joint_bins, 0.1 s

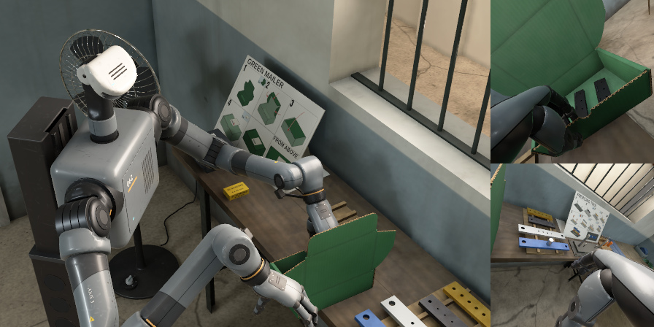R joints 22 51 -8 129 42 -97 40, 541 -264 229, 0 0 -100, 100 0 0, 96, tips 17 -13 122, 29 106 123, 6 107 125, -18 107 121. L joints 22 35 -24 109 50 -74 -8, 570 131 58, -1 0 -100, -67 75 0, 17, tips 17 -31 124, 25 -64 124, 6 -64 124, -14 -64 121. Torso joints 680. Base. Camera 692 -1267 1414, -18 77 -61, 98 22 -1

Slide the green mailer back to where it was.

128 128 128 128 128 128 128 255 128 128 128 128 128 128 128 128 128 128 128 128 128 128 128 128 128 128 128 26 128 127 128 128 130 128 128 130 128 128 129 128 128 128 128 128
